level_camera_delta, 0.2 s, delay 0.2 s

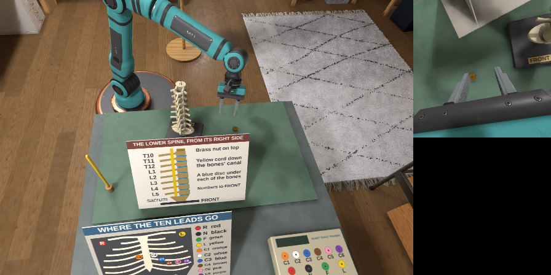R 125 848 670, -7 90 -42, -99 -1 14, 51. Base. Camera 989, 3 84 53, 100 -4 0

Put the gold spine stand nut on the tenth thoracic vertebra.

R546569496500498499500 B500500500
